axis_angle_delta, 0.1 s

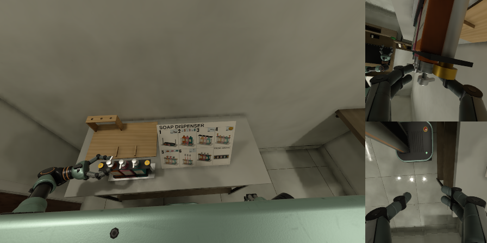R 129 -303 958, 0 0 -100, 100 0 0, 60, tips 0 -39 145, 12 38 146, -12 38 146. L 363 357 982, 28 -94 -17, 94 31 -15, 49, tips 0 32 146, 12 -32 146, -12 -36 146. Base. Camera 122 -3 1685, 56 -3 -83, -5 -100 0

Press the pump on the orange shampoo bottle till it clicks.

right position: 0.0 0.0 0.0; gripper: 6.0; thumb: 0.0 0.0 0.0; index: 0.0 0.1 0.0; middle: 0.0 0.1 0.0
left position: -0.2 0.7 0.2; gripper: 5.2; thumb: 0.0 0.4 0.0; index: 0.0 -0.2 0.0; middle: 0.0 0.1 0.0
base: 0.0 0.0 0.0
